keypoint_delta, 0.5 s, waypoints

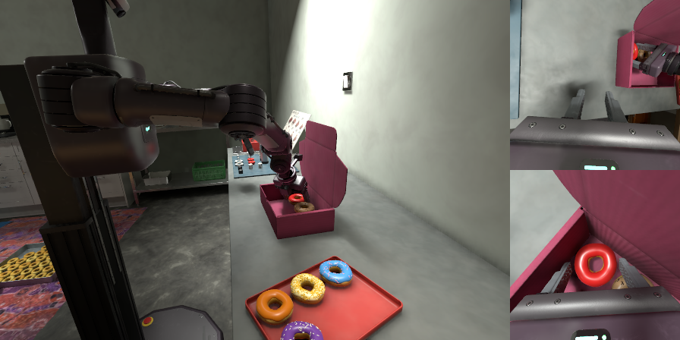R 136 408 856, 31 87 40, 79 0 -61, 82. L -32 263 1054, 35 87 -34, 10 -39 -91, 35. Base. Camera 431, -2 31 95, 100 6 0

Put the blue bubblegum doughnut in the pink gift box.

R470406437499500500501500503 B500500500
